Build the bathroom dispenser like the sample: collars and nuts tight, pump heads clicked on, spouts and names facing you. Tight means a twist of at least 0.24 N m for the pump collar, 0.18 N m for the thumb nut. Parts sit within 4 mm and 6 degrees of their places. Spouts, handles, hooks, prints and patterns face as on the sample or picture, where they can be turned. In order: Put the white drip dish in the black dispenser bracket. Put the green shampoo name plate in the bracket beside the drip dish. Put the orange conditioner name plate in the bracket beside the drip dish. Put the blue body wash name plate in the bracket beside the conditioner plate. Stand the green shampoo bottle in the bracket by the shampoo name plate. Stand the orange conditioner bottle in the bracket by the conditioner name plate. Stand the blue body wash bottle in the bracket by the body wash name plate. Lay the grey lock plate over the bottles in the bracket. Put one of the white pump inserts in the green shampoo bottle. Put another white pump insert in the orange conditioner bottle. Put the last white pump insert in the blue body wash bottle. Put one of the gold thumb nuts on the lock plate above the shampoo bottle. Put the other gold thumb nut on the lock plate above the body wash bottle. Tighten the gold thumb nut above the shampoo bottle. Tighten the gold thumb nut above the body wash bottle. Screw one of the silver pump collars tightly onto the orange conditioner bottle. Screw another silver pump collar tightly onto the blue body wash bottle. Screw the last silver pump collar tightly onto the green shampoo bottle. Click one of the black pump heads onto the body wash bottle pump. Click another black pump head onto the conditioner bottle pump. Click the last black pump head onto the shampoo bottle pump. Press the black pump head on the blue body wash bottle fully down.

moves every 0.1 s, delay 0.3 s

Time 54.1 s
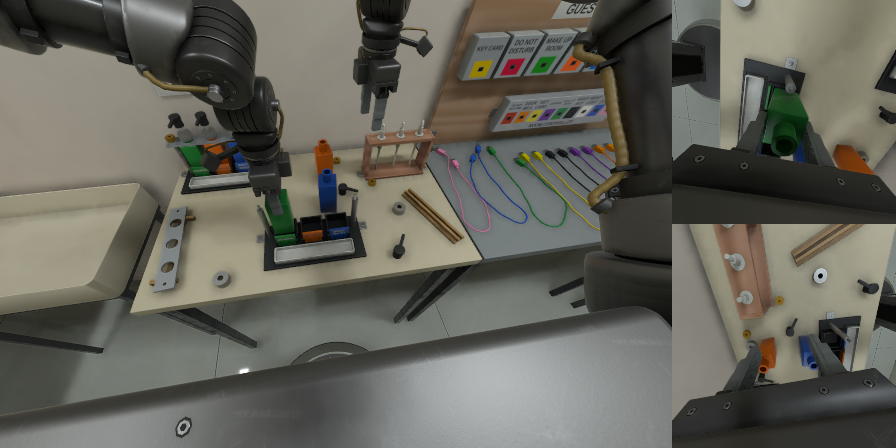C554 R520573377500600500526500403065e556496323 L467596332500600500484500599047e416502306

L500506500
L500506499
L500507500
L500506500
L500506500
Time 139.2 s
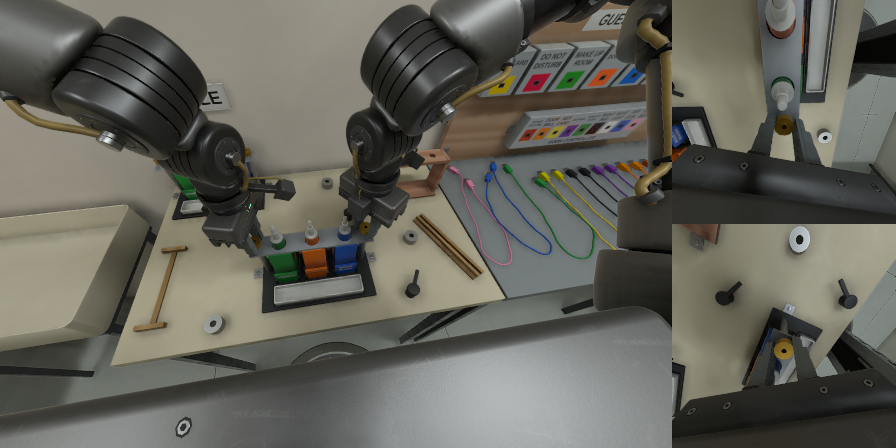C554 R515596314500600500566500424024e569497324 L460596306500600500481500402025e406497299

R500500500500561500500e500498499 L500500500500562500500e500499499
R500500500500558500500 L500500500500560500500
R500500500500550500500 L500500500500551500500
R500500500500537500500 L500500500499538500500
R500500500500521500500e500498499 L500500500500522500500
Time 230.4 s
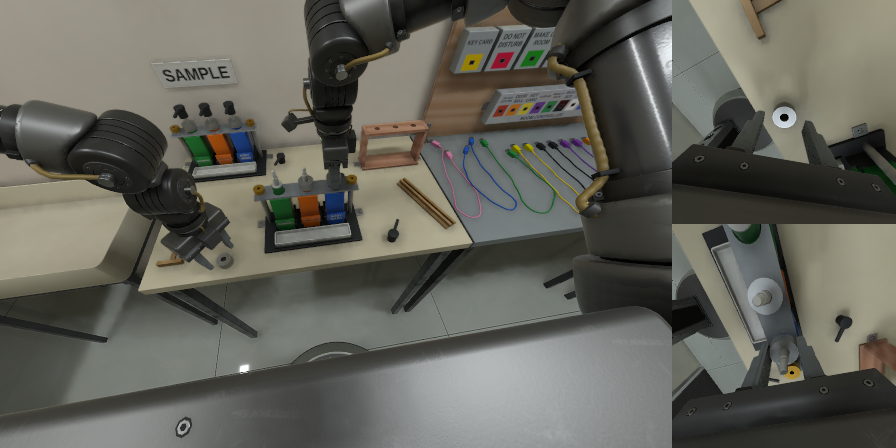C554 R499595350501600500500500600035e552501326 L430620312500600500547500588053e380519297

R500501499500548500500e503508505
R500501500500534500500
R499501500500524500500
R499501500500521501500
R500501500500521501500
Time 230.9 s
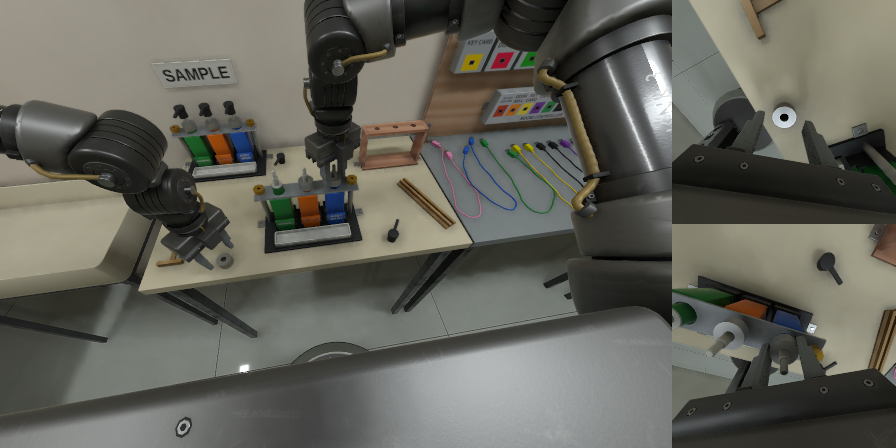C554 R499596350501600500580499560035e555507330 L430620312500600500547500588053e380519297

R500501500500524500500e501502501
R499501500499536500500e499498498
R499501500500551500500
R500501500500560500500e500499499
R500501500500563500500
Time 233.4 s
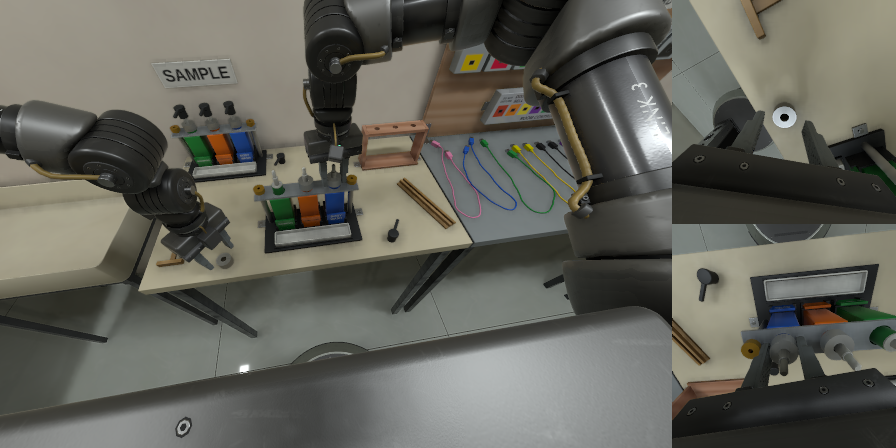C554 R499596350501600500404501471035e555511332 L430620312500600500547500588053e380519298

R500499500499438500500
R500499500499436500500e496487493
R500499501500436501500
R500500500500437501500
R500500500500436500500e495487492
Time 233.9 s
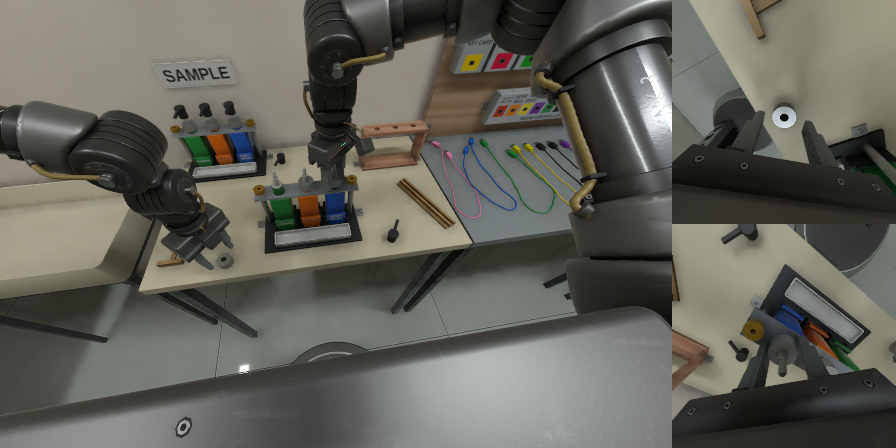C554 R499596349501600500453500412041e555508330 L430620312500600500547500588053e380519298

R500500500500436500500
R500499500501437500500
R500500499500437500500e495488491
R500499500500437500500
R500500500500437500500
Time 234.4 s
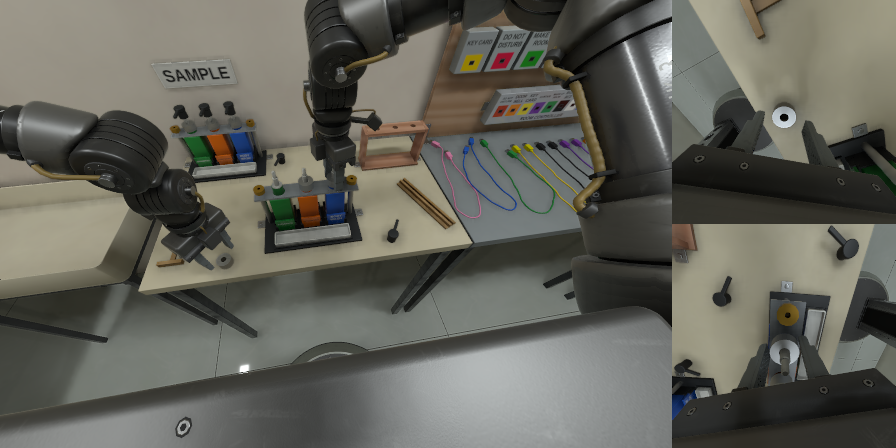C554 R499596350500600500553500415041e552502327 L430620312500600500547500588053e380519298

R500499500500437501500e498494496
R500500500500437501500
R501500500500436500500e501500500
R501500500500436500500e501502501
R500500500500436500500e501502501
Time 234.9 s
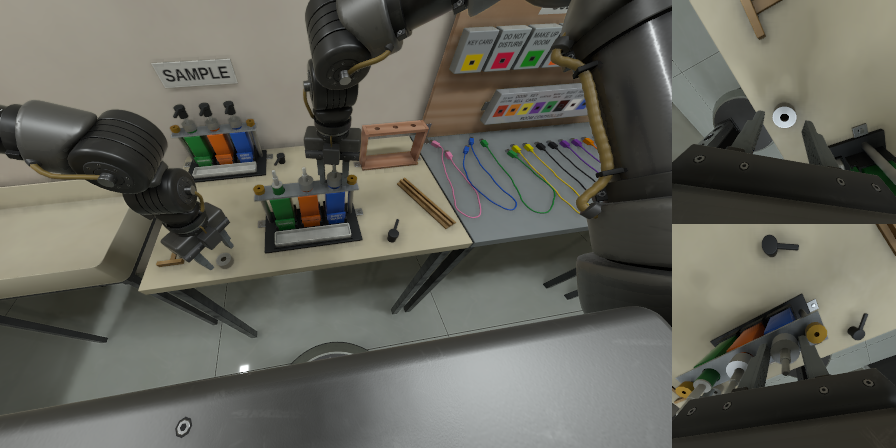C554 R499596350500600500600500502041e550497323 L431620312500600500547500588053e381519298

R500500501500437500500e500500500
R500500500500436500500
R500500500500436500500e501501501
R500499500500437500500
R500500500500437501500e503502502
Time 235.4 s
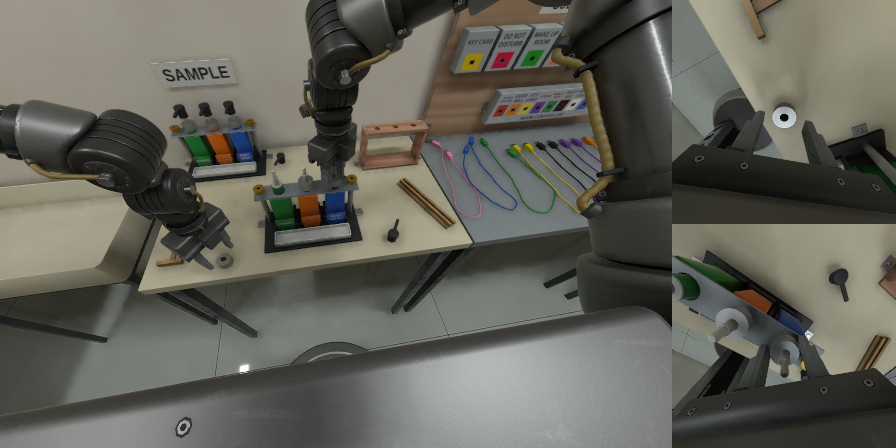C554 R499596350501600500548500588041e550497323 L430620312500600500547500588053e380519297

R500500500500436500500
R500500499500436500500e502502502
R500499499500436500500
R500500500500439500500
R501500500500448500500
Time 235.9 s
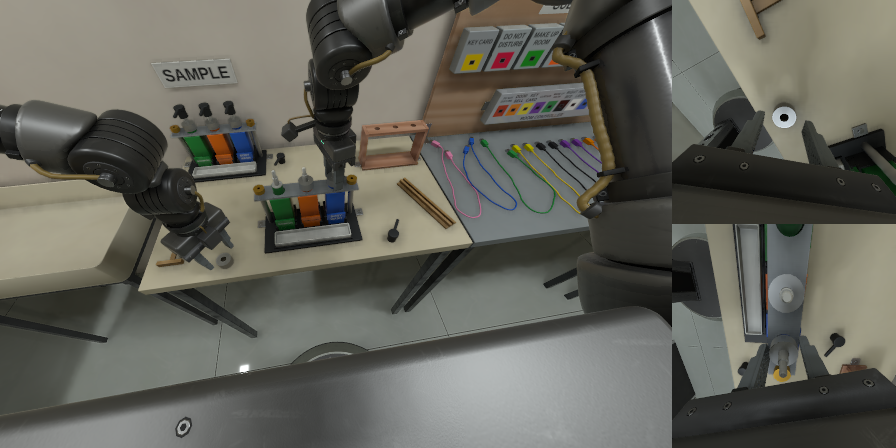C554 R499596350500600500449500586041e549497323 L430620312500600500547500588053e380519297

R500500500500461500500
R500500500500478500500
R500500500
hold
hold
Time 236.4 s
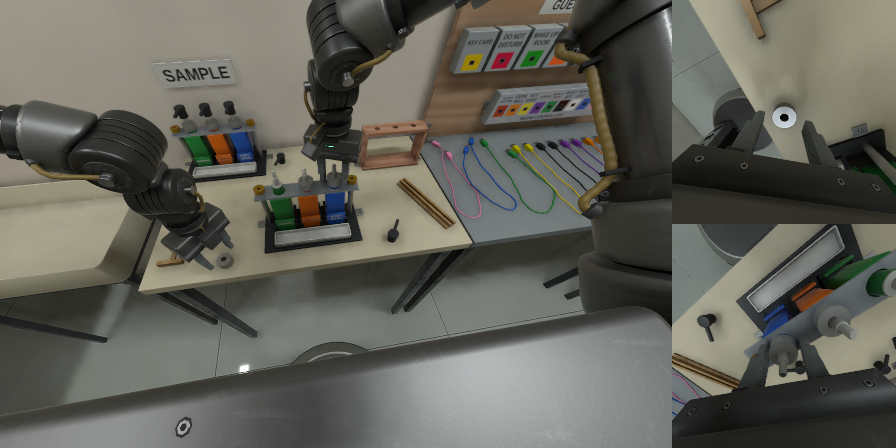C554 R499596350500600500402500519041e548495321 L431620312500600500547500588053e380519298

R500500500500511500491
R500500500500524500500
R500500500500541500500
R500500500500553500500
R500500500500559500500
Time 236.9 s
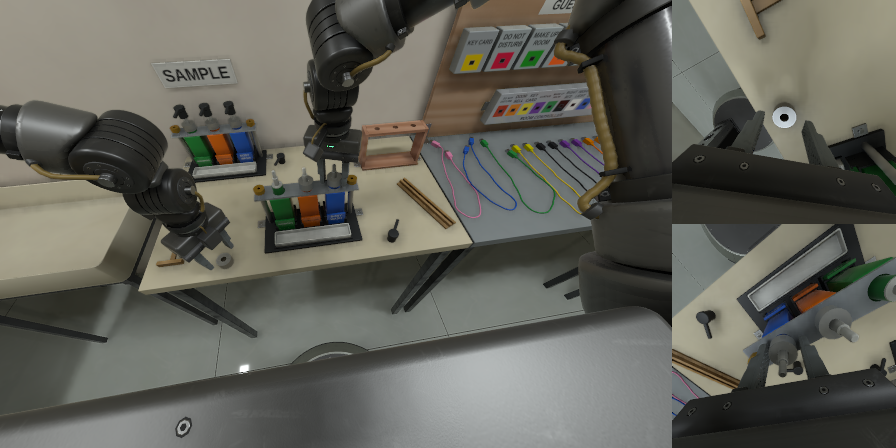C554 R499596350500600500403500523041e548494321 L431620312500600500547500588053e380519298

R500500500500561500500
R500500500500562500497
R500500500500560500500
R500500500500546501500e505507505
R500500499500532501500
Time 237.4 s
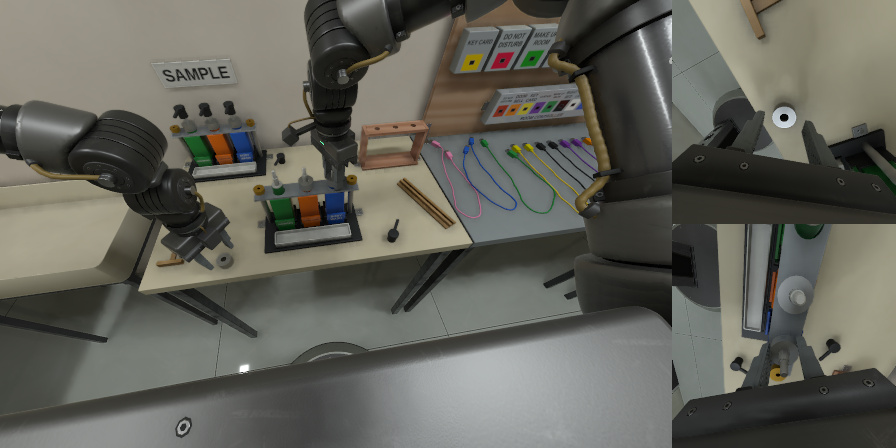C554 R499596350501600500456500590034e551499324 L431620312500600500547500588053e380519297

R500500499500523500500
R500500499500521500500
R500500500500520500500
R500500500499523501500
R500500500499535500500
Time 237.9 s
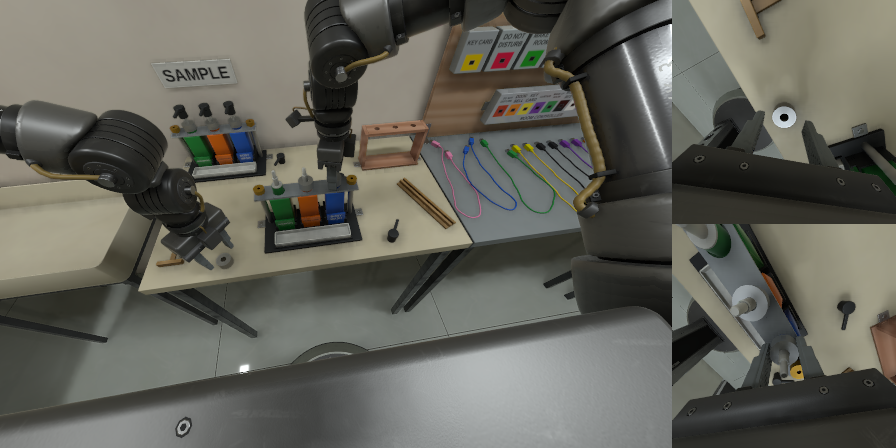C554 R499596350501600500518500598034e553503327 L430620312500600500547500588053e380519297

R500500499500549500500
R500500499500558500500
R500500499500561500500e505510506
R500500500499562501500
R499500500500561501500e501502501
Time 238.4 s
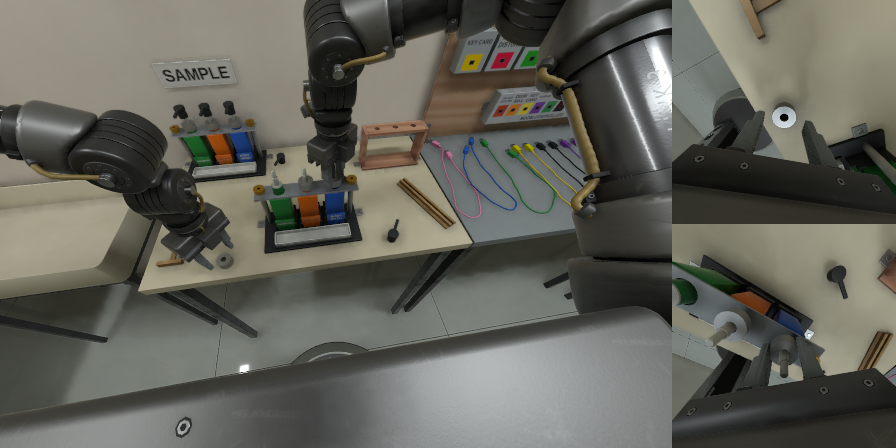C554 R499596350501600500568499573034e554506329 L430620312500600500547500588053e380519297

R499500500500561500500
R499500499500561500500e498496498
R499500499500561500500
R500500499500562501500e501498499
R500500500500562501500e502500500
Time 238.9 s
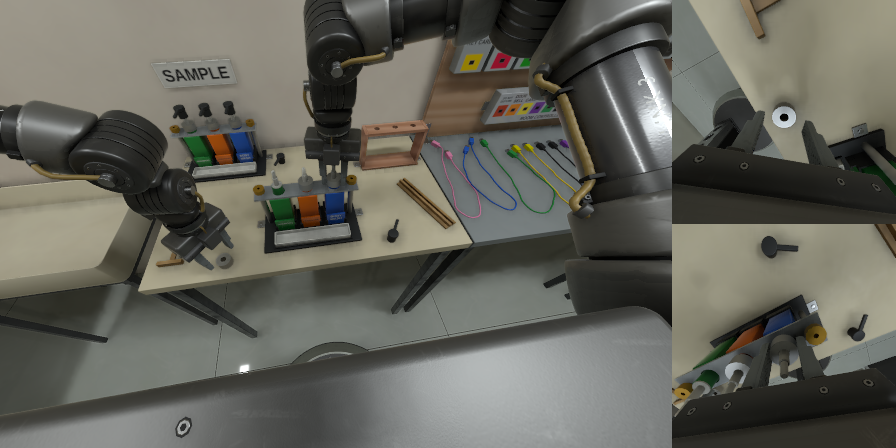C554 R499596350501600500598499482034e555509331 L430620312500600500547500588053e380519298

R500500500500562501500e502500500
R500500500500561500500e500500500
R499500500500559500500
R500500500500498500500
hold
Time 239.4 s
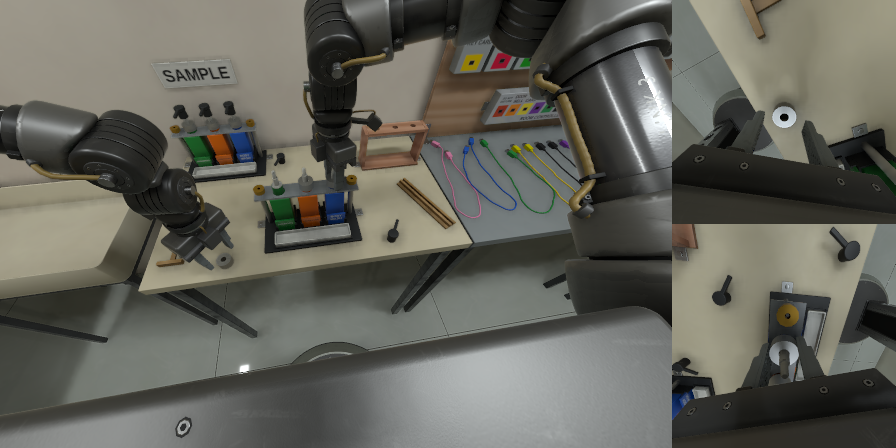C554 R499597350501600500537500407034e555509331 L430620312500600500547500588053e380519298

hold
hold
hold
R500500500500510500505
R500500500500519500500
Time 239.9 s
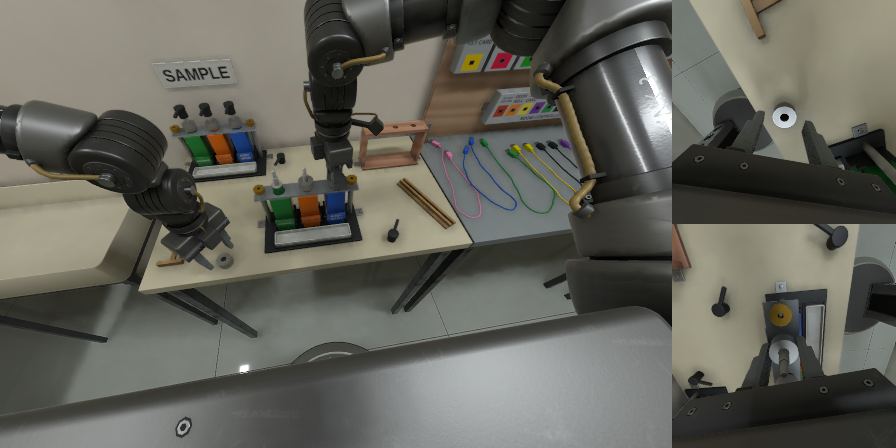C554 R499597350501600500529500404034e555509330 L430620312500600500547500588053e380519298

R500500500500518500500e500500500
hold
hold
hold
R500500500500502500510
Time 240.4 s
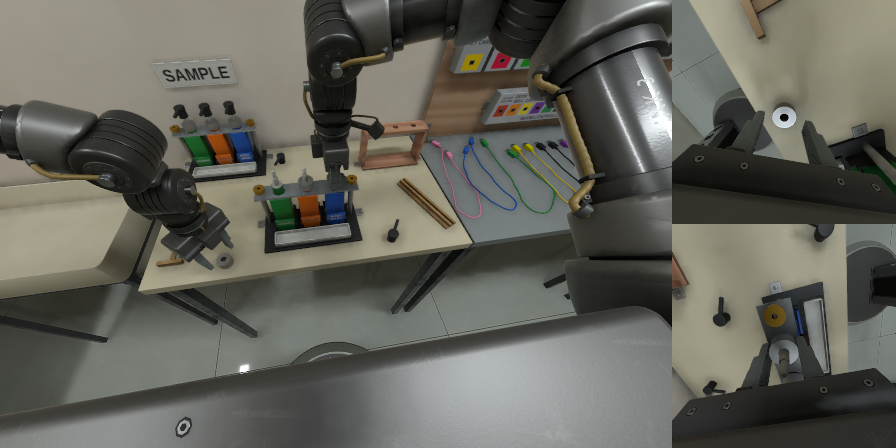C554 R499597349501600500513500401034e555509331 L430620312500600500547500588053e380519297

R500500500500502500509
hold
hold
hold
hold
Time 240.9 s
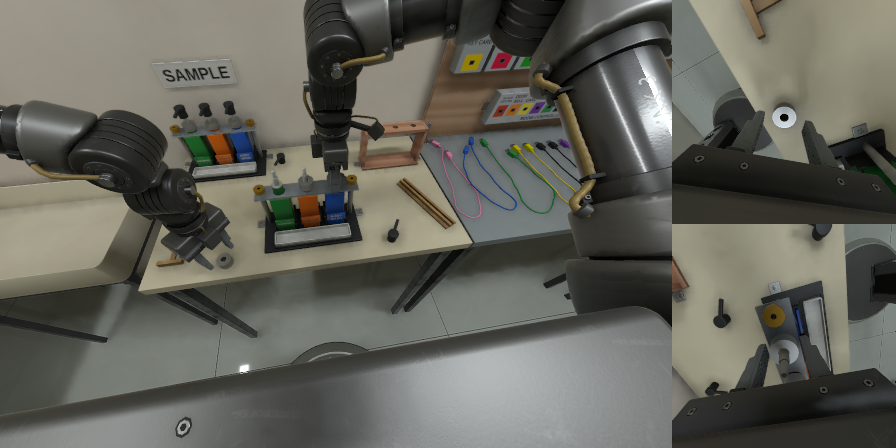C554 R499597349501600500511500401043e555509330 L430620312500600500547500588053e380519297

R501489500 L501509500
R501478500500499500500 L502517500
R500463500500497500500e500472485 L501522499
R502458498500493500500e500465479 L500518500501500500478
R513459492500483500500e512463478 L500511500
R527470485500471500500e528471482
R540492480500463500500e541484490 L501500500
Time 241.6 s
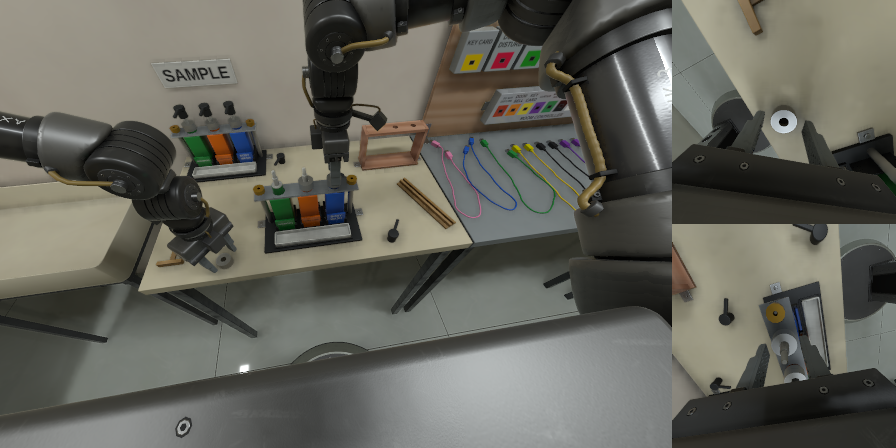C554 R499590349501600500512500401043e555504328 L431625312500600499547501588053e381523299

R546513478500461500500e546497496
R546528477499461500500e545506501
R543534477499461500500e541510502 L500500500500500500495
R540538478499461500500
R538540479500461500500
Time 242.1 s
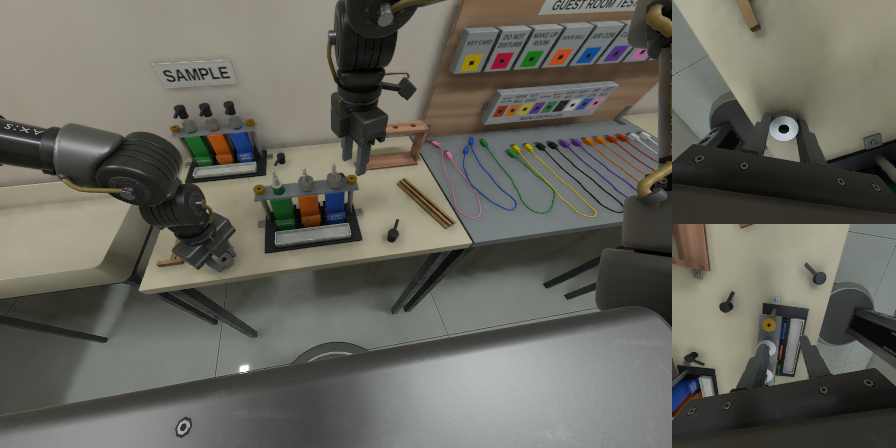C554 R512580343500600501555500416043e568493321 L431628312500600500547500588035e381526301

R535543482500462500500
R531546484500462500500
R523545489500465500500
R515542492500469500500e505526513
R508534496500478500500
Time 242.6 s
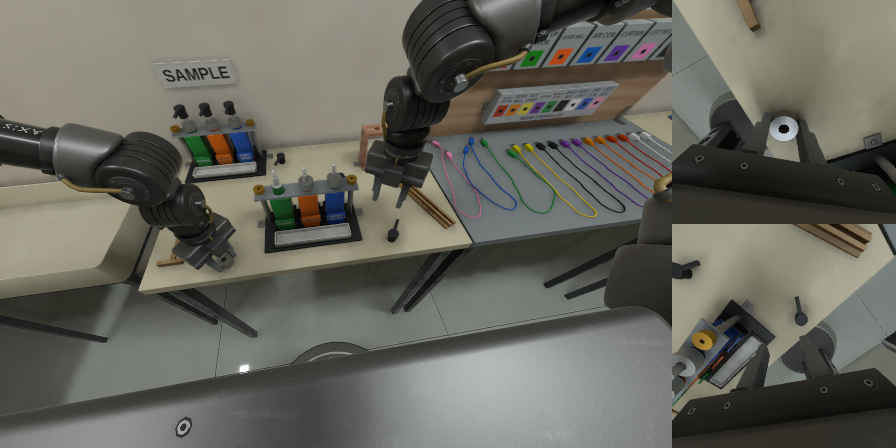C554 R531598333500600500594500466043e585500323 L431628312500600500547500588035e381526301

R503524498500487500500
R500513499500494500500
hold
hold
hold
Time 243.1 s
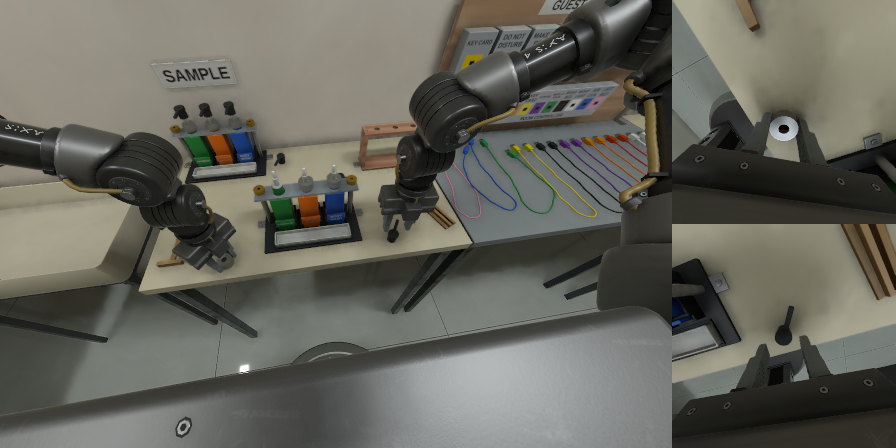C554 R538617329500600500600500509043e589512329 L431628312500600500547500588035e381526300

hold
L500490500500496500500
L501479501500490500500
L503463503500480500500
L506454504500471500500
L510448509500464500500e508461487
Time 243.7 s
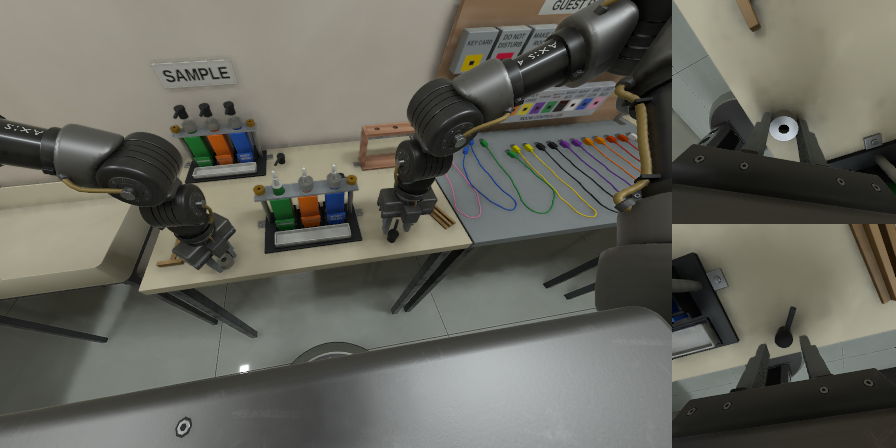C554 R538618329500600500599500511043e588513329 L431628312500600500546500589035e381525300

L514449513499462500500e514462489
L519451519499462500500e520466494
L523453522500461500500e523471497
L527458525500461500500e528476502
L530462528500461500500e532480506
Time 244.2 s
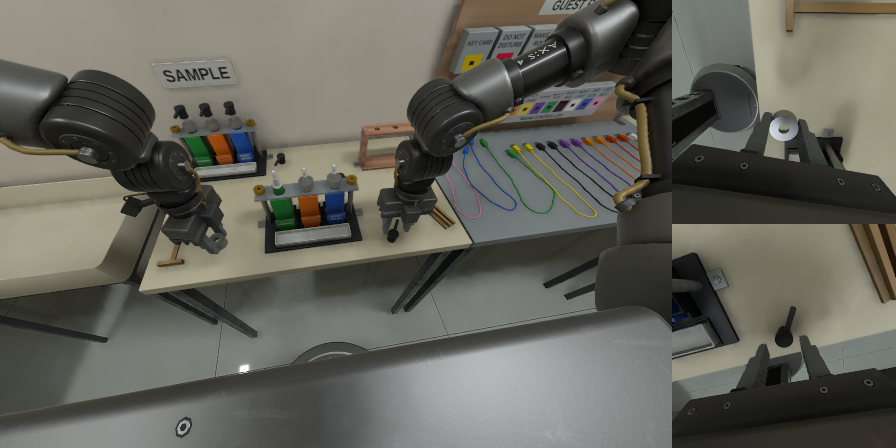C554 R538618329500600500599500511043e588513329 L434607315500600500501500600035e383510295

L532466530500462500500e536484509
L535468532500462500500e539487511
L535471533500462500500e541490512
L536473534501462500500e545489510
L533482532501465500500e545490508
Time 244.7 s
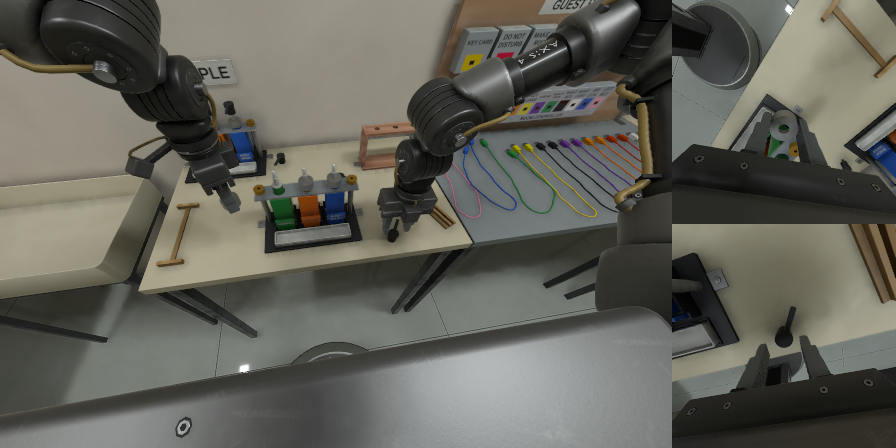C554 R538617329500600500599500511043e588513329 L447586327500600500441500581035e397498296

L529491527501470500500e540496508
L519503518500479500500
L508511509500488500500
L501510503
L499504500
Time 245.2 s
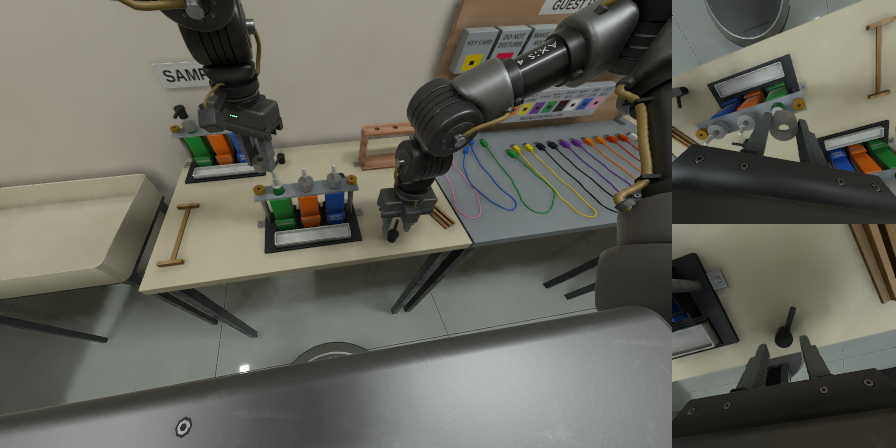C554 R538618329500600500599500511043e588513329 L462576341500600500408500538035e418494301

hold
R501500500 L501500499500500500500
hold
L500504500
L499509499
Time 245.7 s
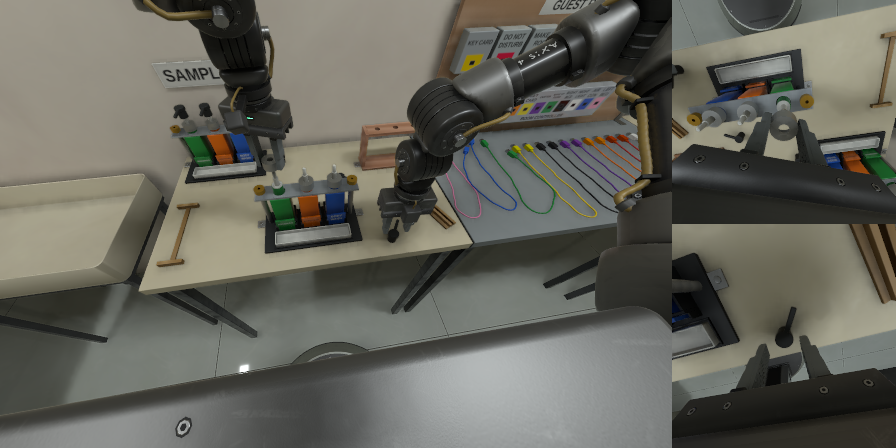C554 R538618329500600500599500511043e588513329 L465579344500600500403500524035e420496303

L499515498
L500519498
L500521499
L500522500
L499519500
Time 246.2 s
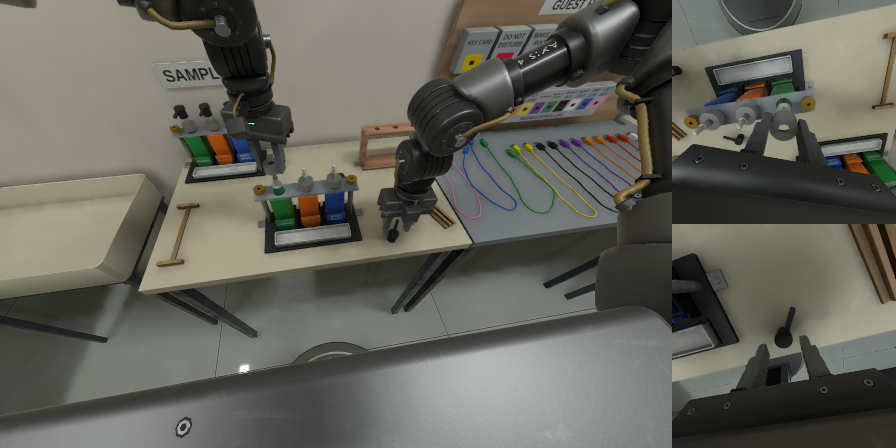C554 R538618329500600500599500511043e588513329 L465582344500600499403500524035e419498304

L500516500
L500512500
L500510500
L500508500
hold
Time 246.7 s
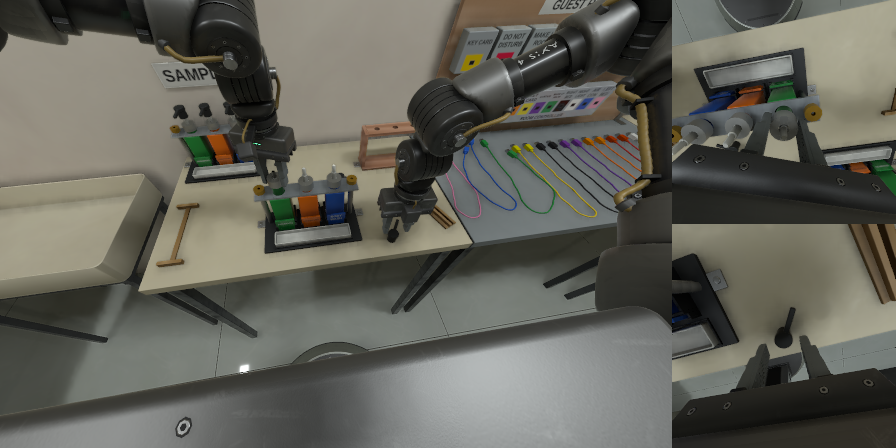C554 R538618329500600500599500511043e588513329 L465591344500600499403500524035e418504307

hold
hold
hold
L500506500
hold
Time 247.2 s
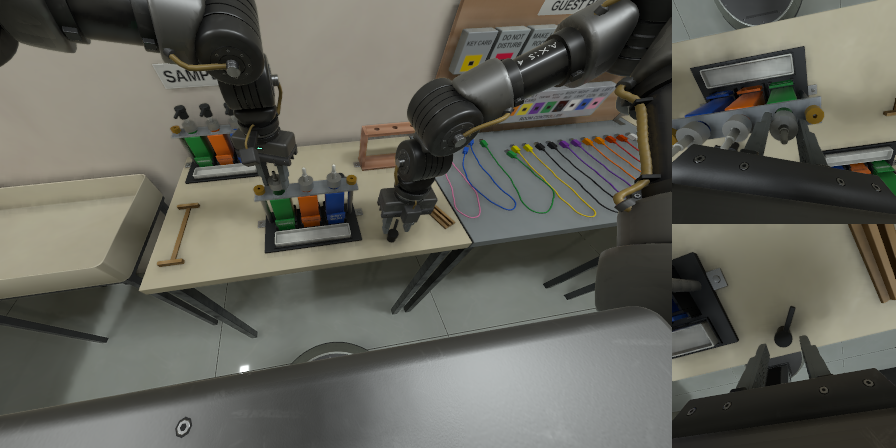C554 R538618329500600500599500511043e588513330 L465593345499600501403499524035e418505309

L500502500
L500500500e500497498
L499499501
hold
L499501500
L500503500
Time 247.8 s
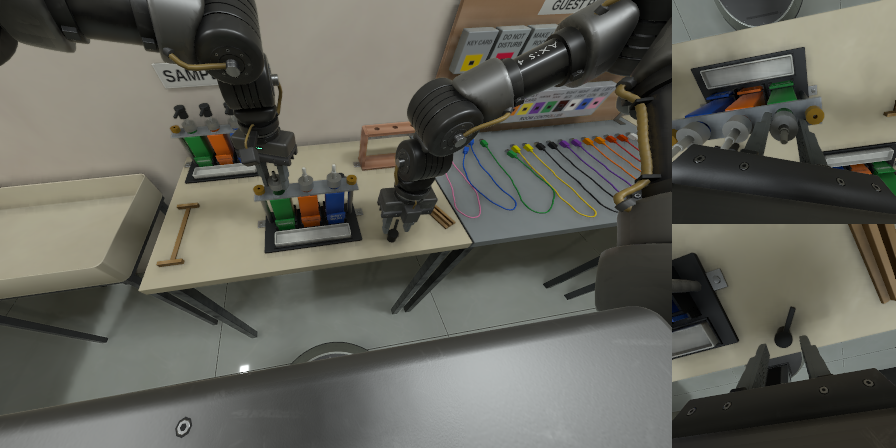C554 R538618329500600500599500511043e588513329 L465593344500600500403500524035e418505308

L500504500
L500504500
L500503500
hold
hold
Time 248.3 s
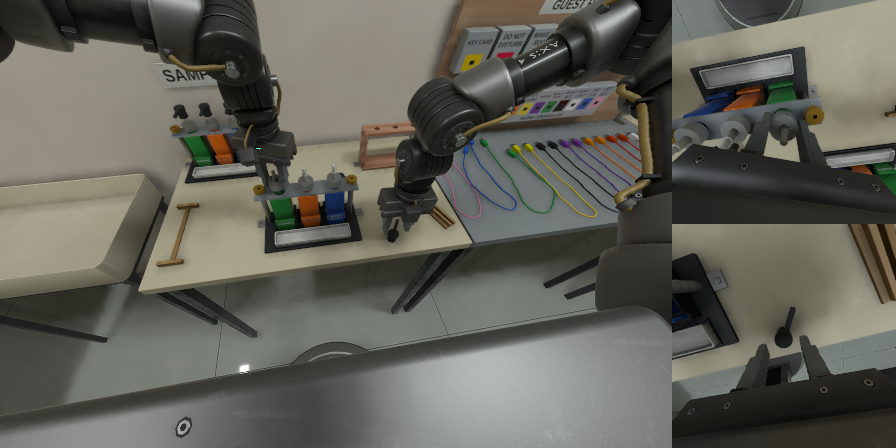C554 R538617329500600500599500511043e588513329 L465594344500600499403500524035e418505308

hold
L500502500501511500507
L501502500501524500500
L501502500500541500500
L500502500500552500500e507490496
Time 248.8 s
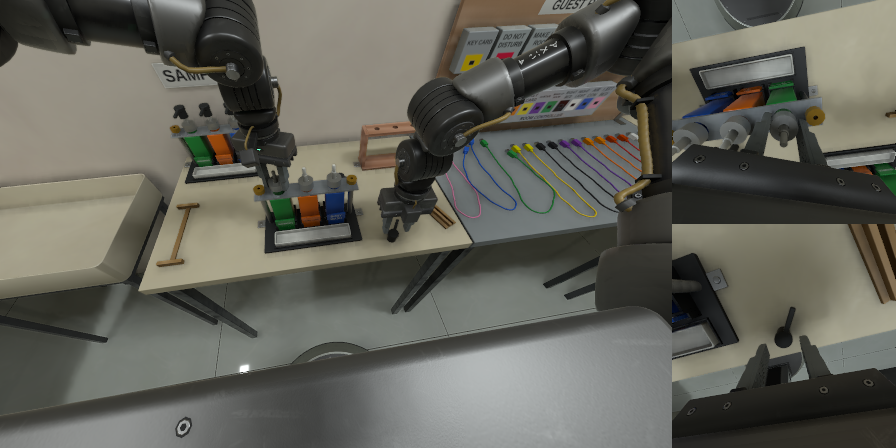C554 R538618329500600500599500511043e588513329 L465594344500600499403500524035e418505308

L500502501500559500500
L500502500500561500500
L501502500500563500500e509489494
L500502500500562500500
L501502500500563500500
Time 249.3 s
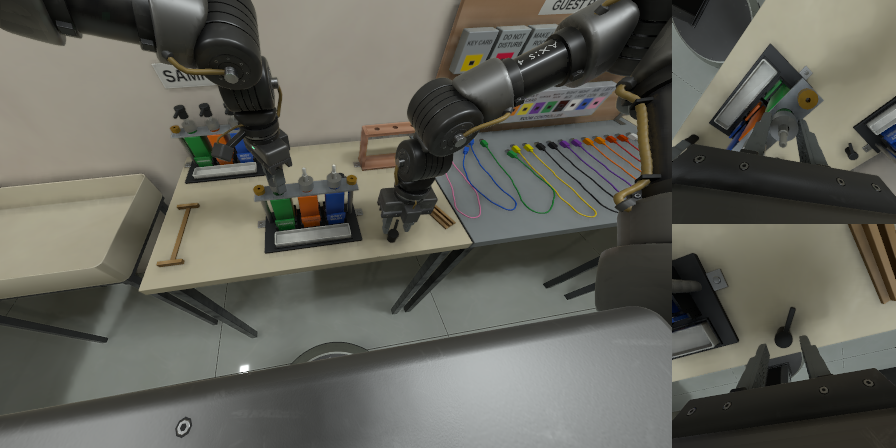C554 R538618329500600500599500511043e588513329 L465594344500600500445500584035e420502307

L501502500500561499500
L501502500500562499500e503496498
L500501500500562499500
L500501500500562500500e500500500
L500501500500562500500
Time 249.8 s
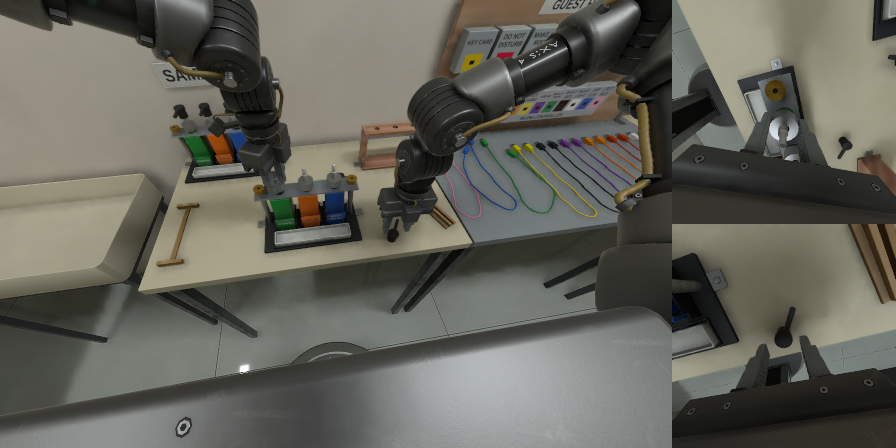C554 R538617329500600500599500511043e588513329 L465594344500600500541501591035e424497304

L500501500500562500500e498502501
L500501500500561499500
L500501499500561499500e497502501
L500501499500561499500
L501501499500561500500e498502502
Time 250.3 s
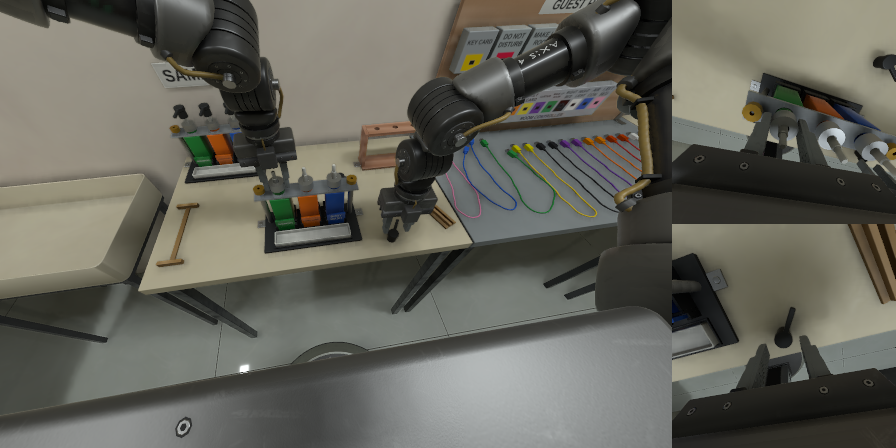C554 R538617329500600500599500511043e588513329 L465594344499600500599501514035e425496303

L500501500500561500500
L500501500499561500500e498503502
L500501500499562499500
L500501499499561500500e498503501
L500501499500561500500
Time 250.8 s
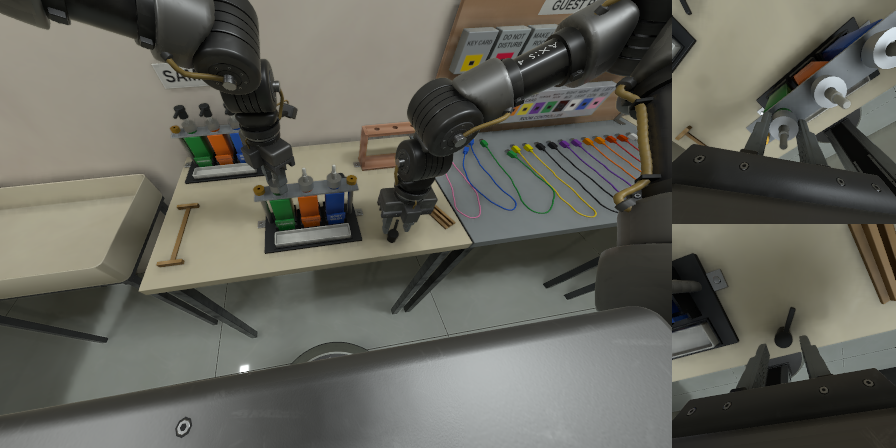C554 R538618329500600500599500511043e588513329 L465595344499600500565501424035e425496304

L500501499500561500500e498502501
L500501500499561500500
L500501500499561500500e499503502
L500501500499560500500
L500501499500550500500
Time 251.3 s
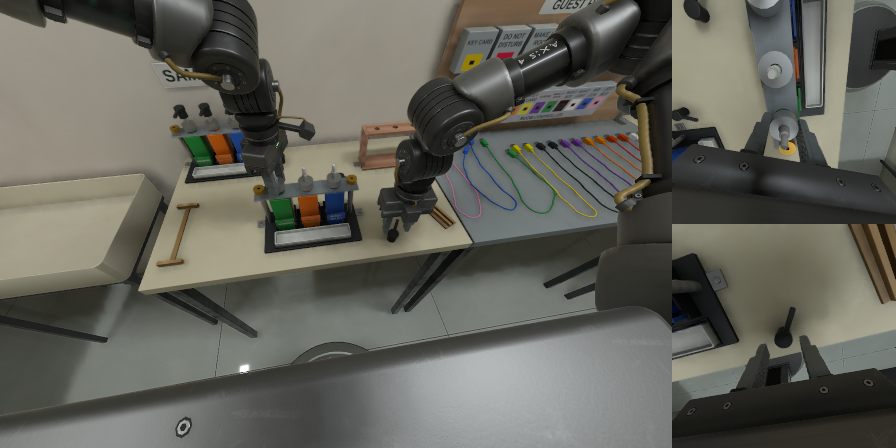C554 R538618329500600500599500511043e588513329 L465595344500600501471501404035e425496303

L499501500500538500500
L500501500500522500500
L500501500
hold
hold
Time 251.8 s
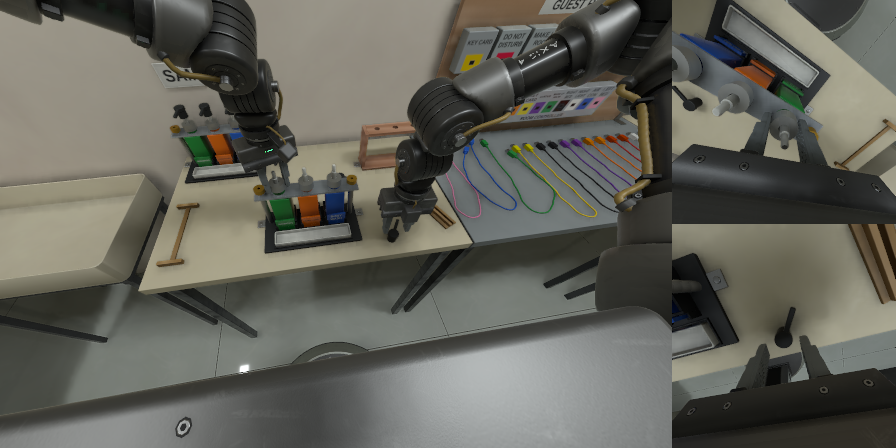C554 R538618329500600500599500511043e588513329 L465595344500600500411501455035e425495303

L500500500500500500500
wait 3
L500501500500488500510
L500501500500475500506
L500501500500458500500
L499501500500447500500
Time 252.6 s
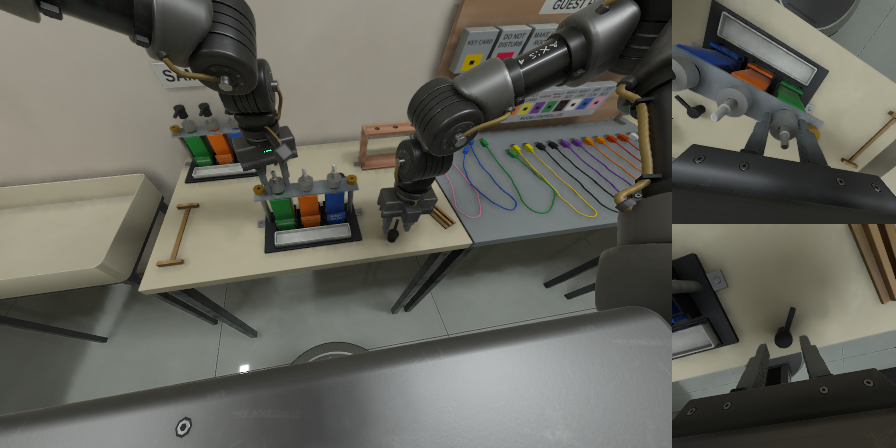C554 R538618329500600500599500511043e588513329 L465595344500600500409500459035e426494302

L500500500499440500500
L500500500500438500500
L500500500500438500500
L500500500500438500500
L500500500500439500500e495509505
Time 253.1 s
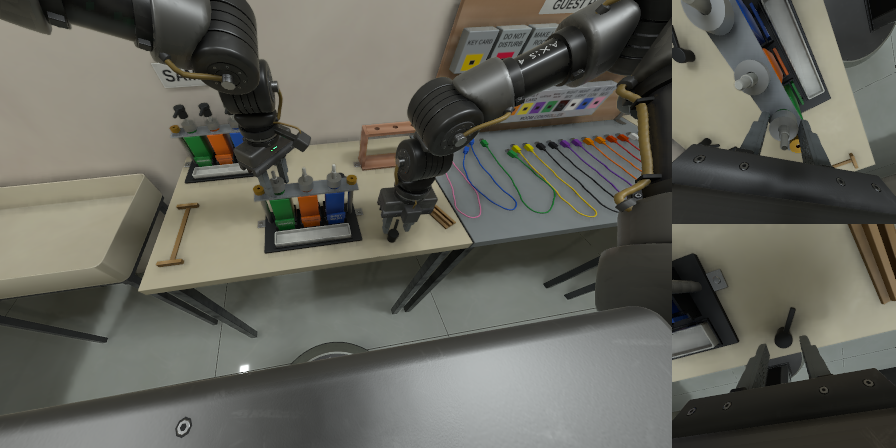C554 R538618329500600500599500511043e588513329 L465595344500600500454500411041e423498305

L500500500500438500500
L500500500500437501500
L500500499500438500500
L500500500500438500500
L500500500500439500500e496508503
